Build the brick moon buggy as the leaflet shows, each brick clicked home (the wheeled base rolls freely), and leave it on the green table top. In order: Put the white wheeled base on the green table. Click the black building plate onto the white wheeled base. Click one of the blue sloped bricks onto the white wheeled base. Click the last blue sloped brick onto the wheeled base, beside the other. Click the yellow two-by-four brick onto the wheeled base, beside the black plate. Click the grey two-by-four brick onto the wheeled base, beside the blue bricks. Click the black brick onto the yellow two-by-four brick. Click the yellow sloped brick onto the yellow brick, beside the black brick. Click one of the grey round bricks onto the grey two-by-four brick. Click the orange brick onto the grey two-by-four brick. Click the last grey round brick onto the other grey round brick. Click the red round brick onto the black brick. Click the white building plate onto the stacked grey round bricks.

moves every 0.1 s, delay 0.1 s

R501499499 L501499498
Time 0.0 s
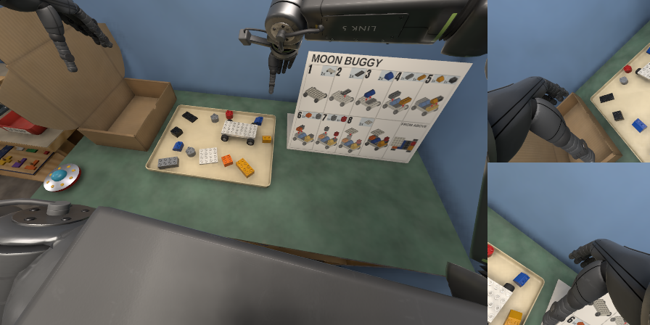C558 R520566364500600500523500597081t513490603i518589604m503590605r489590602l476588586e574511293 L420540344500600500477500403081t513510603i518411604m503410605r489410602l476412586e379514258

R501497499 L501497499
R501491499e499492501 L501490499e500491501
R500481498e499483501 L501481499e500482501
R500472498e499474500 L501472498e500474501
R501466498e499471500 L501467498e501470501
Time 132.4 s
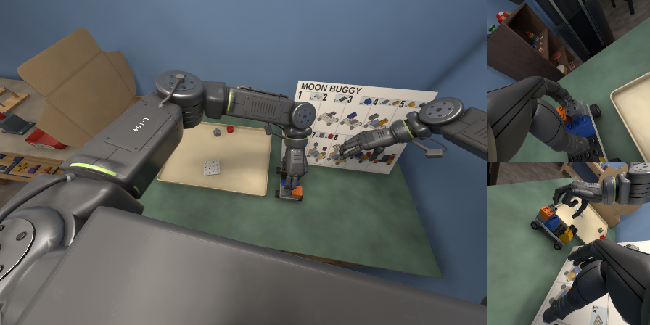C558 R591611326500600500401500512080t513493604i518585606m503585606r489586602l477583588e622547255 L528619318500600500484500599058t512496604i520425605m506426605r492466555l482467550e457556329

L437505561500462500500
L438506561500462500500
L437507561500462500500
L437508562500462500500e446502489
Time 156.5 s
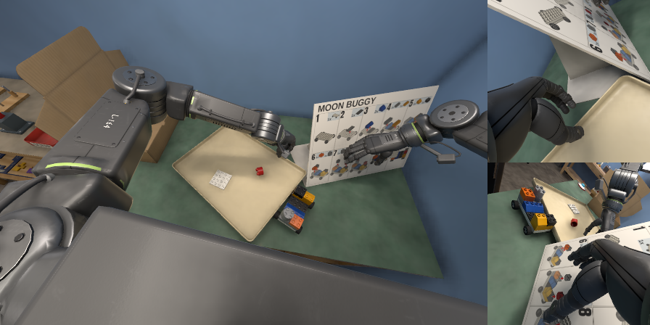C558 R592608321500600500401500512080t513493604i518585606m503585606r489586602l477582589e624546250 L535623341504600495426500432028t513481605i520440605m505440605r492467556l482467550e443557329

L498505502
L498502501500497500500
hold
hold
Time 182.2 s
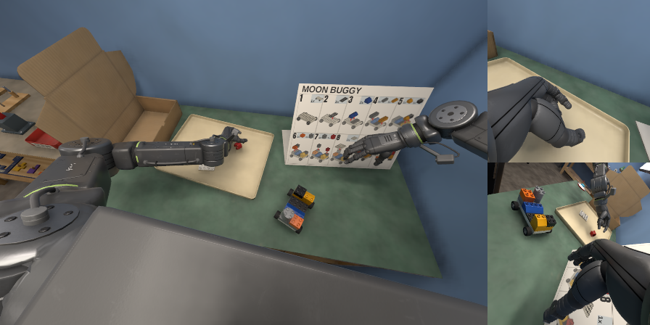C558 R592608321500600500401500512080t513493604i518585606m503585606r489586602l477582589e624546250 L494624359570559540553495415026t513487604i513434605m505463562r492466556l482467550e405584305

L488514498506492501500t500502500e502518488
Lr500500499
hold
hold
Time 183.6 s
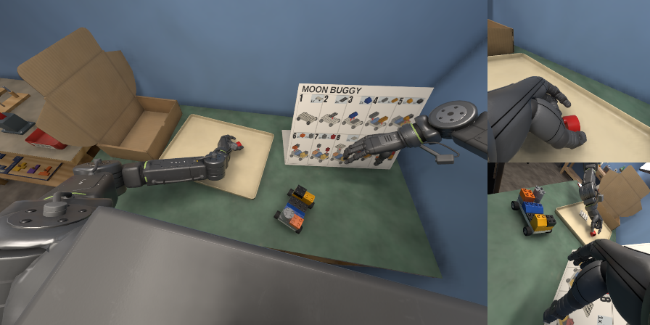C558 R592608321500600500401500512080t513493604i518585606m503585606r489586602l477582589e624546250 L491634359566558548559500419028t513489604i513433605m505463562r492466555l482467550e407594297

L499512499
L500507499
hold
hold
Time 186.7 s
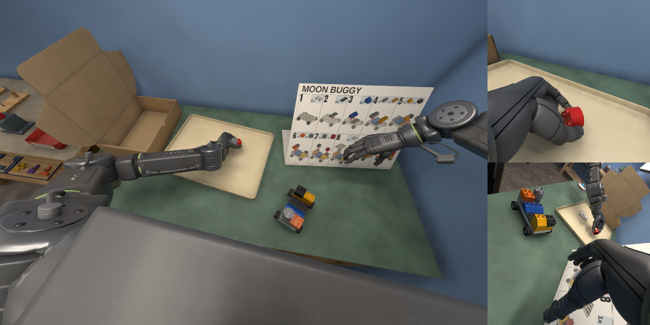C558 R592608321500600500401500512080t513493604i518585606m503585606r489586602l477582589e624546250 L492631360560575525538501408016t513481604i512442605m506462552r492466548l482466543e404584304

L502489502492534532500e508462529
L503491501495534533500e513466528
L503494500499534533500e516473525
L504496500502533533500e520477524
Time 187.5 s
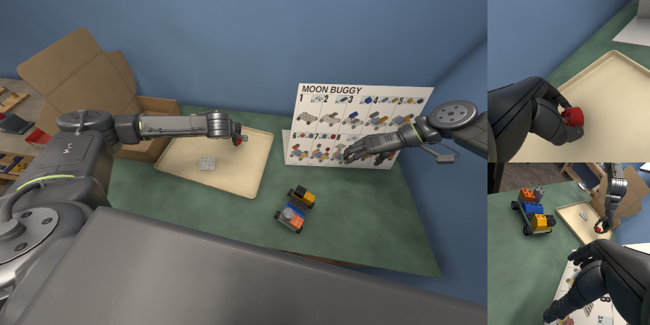C558 R592608321500600500401500512080t513493604i518585606m503585606r489586602l477582589e624546250 L492629359500600500467500406016t513481604i512442605m506462552r492465547l482465543e413568318

L503508496516533529500
L502511496519533527500
L502514495519531524500e511500505
L501516495518527519500e509502503
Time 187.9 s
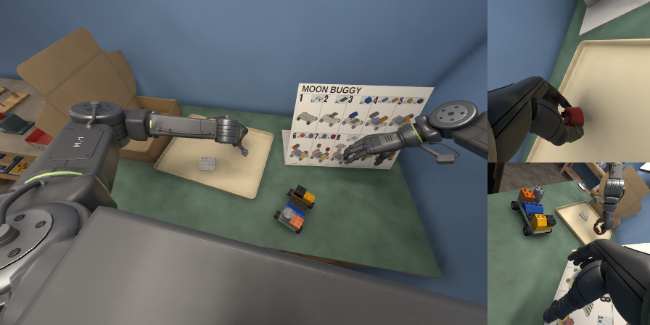C558 R592608321500600500401500512080t513493604i518585606m503585606r489586602l477582589e624546250 L492631359472593523435500424016t513481604i512442605m506462552r492465547l482465543e417567321

L500516496514521514500
L499516497510514509500t500486497r499499499
L499514498506508505500
L500511498
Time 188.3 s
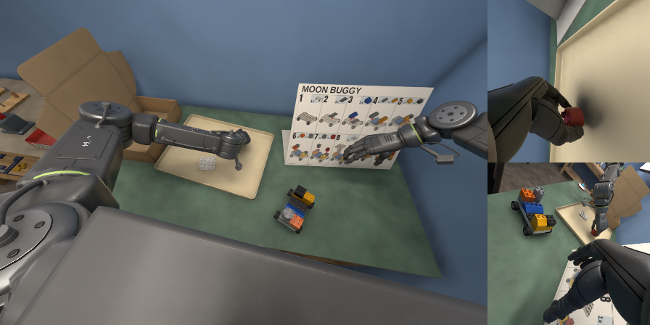C558 R592608321500600500401500512080t513493604i518585606m503585606r489586602l477582589e624546250 L492637359466583544420499440016t512481604i512442605m506462552r492464547l482465543e419569321

L500507499502502501500
hold
L499501499
hold
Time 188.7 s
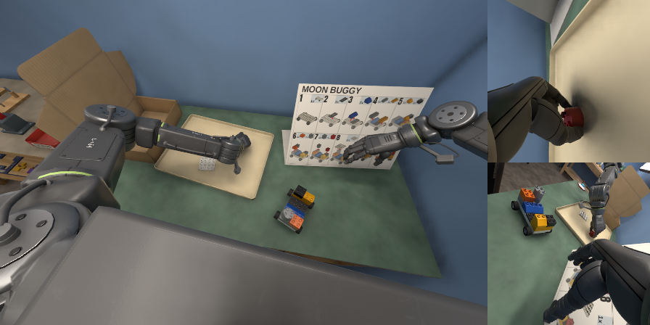C558 R592608321500600500401500512080t513493604i518585606m503585606r489586602l477582589e624546250 L492639359466582546418499442016t512481604i512442605m506462552r491464547l482465543e419570321

hold
L499499499t500488497i502511497
Lt500496499i501504499
Lt500501500i500499500
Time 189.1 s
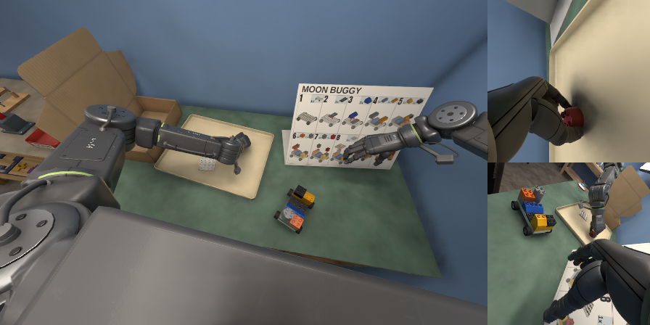C558 R592608321500600500401500512080t513493604i518585606m503585606r489586602l477582589e624546250 L492639359466582546418499442016t512481604i512442605m506462552r491464547l482465543e419570321

Lt500501500i500499500
Lt500502500i500498500
Lt500502500i500498500
L499499500t501506500i500495500m500500502r500501501l500500501
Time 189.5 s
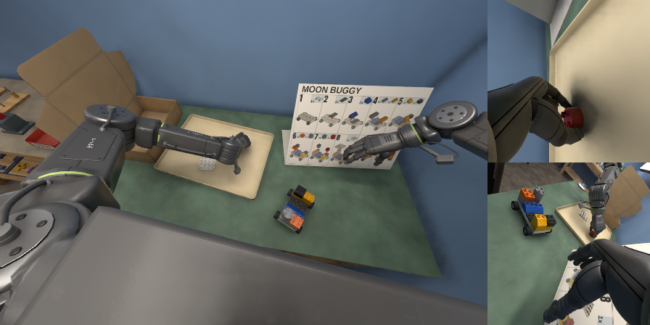C558 R592608321500600500401500512080t513493604i518585606m503585606r489586602l477582589e624546250 L492639359466582546418499442020t511483604i512439605m506462552r491464547l482465543e419570321

Lt501506500i500493500m500501505
L499497499m500502506r500500504l501502504
L499494499m500501506r500501504l501503504
L499486499m500500505r500501506l501501505
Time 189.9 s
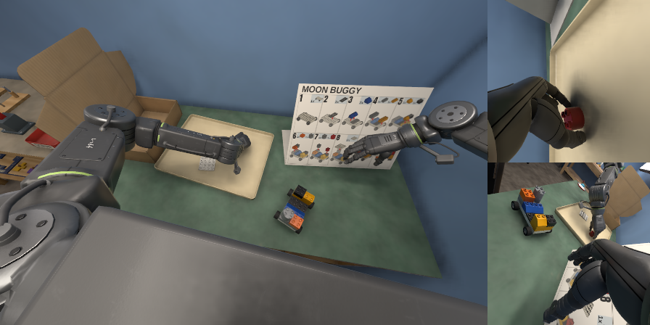C558 R592608321500600500401500512080t513493604i518585606m503585606r489586602l477582589e624546250 L492638359466582546418499442028t512489604i512433605m506464558r491465549l482466545e419570321

L499481499l500500503
L500483499r500500504l500500502
Lr500500502l500500501
Lm500500501
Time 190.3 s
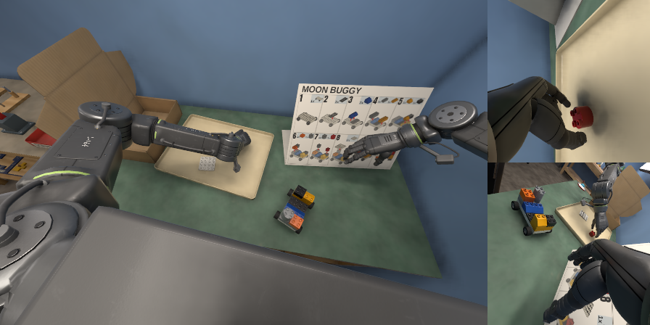C558 R592608321500600500401500512080t513493604i518585606m503585606r489586602l477582589e624546250 L492634359466582547418499442029t512489604i512432605m506464562r491466555l482467549e418568321

L499498499l501500501
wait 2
Li501499500
Lt500505501i502494501m499499510
Lt500512501i504488501m498489528
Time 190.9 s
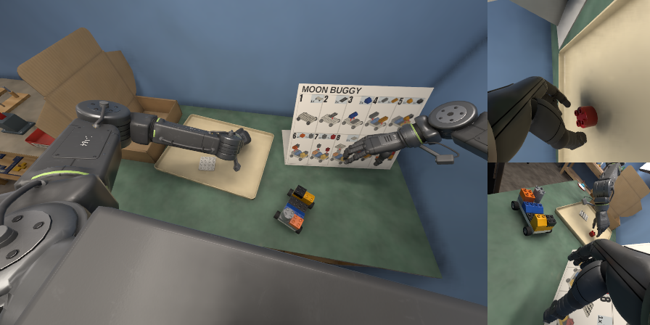C558 R592608321500600500401500512080t513493604i518585606m503585606r489586602l477582589e624546250 L492633359466582546418499442029t512490604i513432605m506464563r491466555l482467550e418567321

Lt500518499i505483499m499465539
Lt500516498i505485498m500454531
Li504491498m501463515
Lm502476502
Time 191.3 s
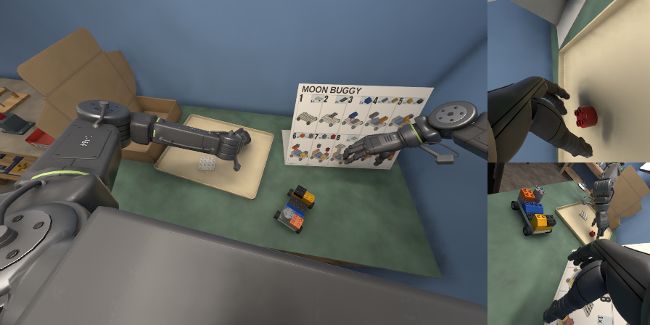C558 R592608321500600500401500512080t513493604i518585606m503585606r489586602l477582589e624546250 L492633359466582546418499442076t512508604i518413605m504426605r491466555l482467550e418567321

Lm501489499
hold
L499498500498501498500t500495501i500509501m500507499
L499497500495502496500t500489501i500514501m500512500
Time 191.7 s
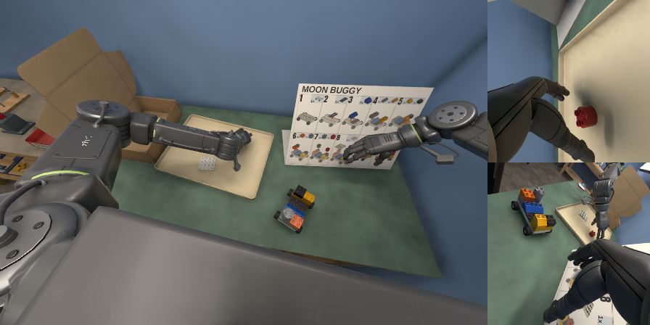C558 R592608321500600500401500512080t513493604i518585606m503585606r489586602l477582589e624546250 L492633359466582546418499442081t512510603i520412604m505411605r491466555l482467550e418567321

L498494501491504493500t500487501i500507501m500512500
L498492501485506490500t500494500i500506500m500506500
L497490503479509487500t500495500i500503500m500504500
L497489503472511484500t500496500e483470498
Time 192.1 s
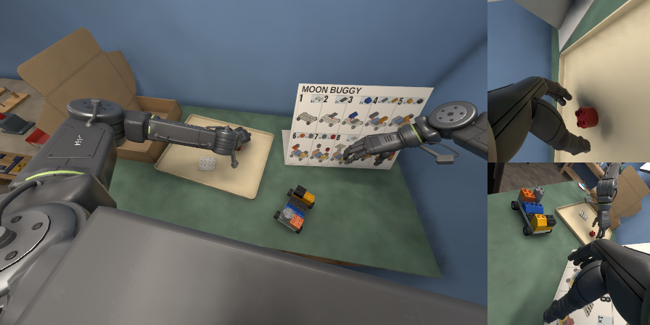C558 R592608321500600500401500512080t513493604i518585606m503585606r489586602l477582589e624546250 L492632359474589538416498446062t512498604i520424605m505424605r491466555l482467550e413564320

L497489504470512483500t500498500
L498491505472511483500
L499495505478508486500
L499501505485505490500
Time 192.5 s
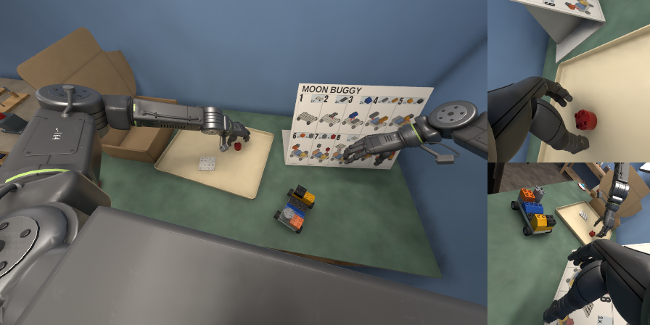C558 R592608321500600500401500512080t513493604i518585606m503585606r489586602l477582589e624546250 L492630359492599510409497458058t513496604i520425605m505425605r491466555l482467550e410555320

L500504503491503494500
hold
hold
hold
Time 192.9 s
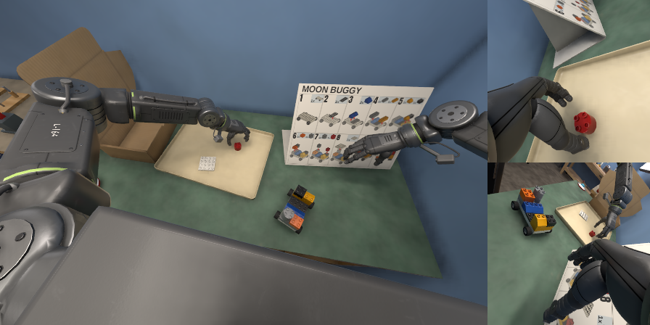C558 R592608321500600500401500512080t513493604i518585606m503585606r489586602l477582589e624546250 L492631360499600500408500462058t513496604i520425605m505425605r491466555l482467550e411554320

hold
hold
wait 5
L499505498t500495500i500505500m500505500
L499509497500501499500
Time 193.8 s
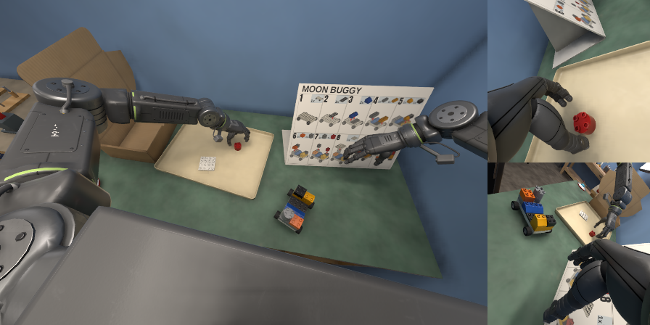C558 R592608321500600500401500512080t513493604i518585606m503585606r489586602l477582589e624546250 L492631360499600500408499462056t513495604i520426605m505427605r491466555l482467550e411555320

L499514497t500495500i500505500m500505500
L499514498t500496500i500505500m500505500
L499512499t500496500i500505500m500505500
L499509499t500496500i500505500m500505500
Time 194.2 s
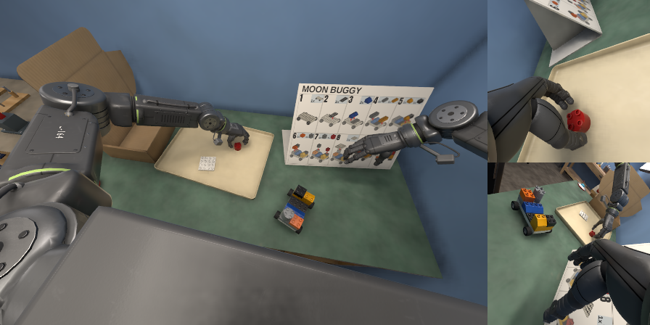C558 R592608321500600500401500512080t513493604i518585606m503585606r489586602l477582589e624546250 L492636359500600500407500463043t513489604i520433605m505433605r491466555l482467550e412557320

Lt500496500i500505500m500505500
Lt500496500i500505500m500505500
Lt500496500i500505500m500505500
Lt500496500i500505500m500505500
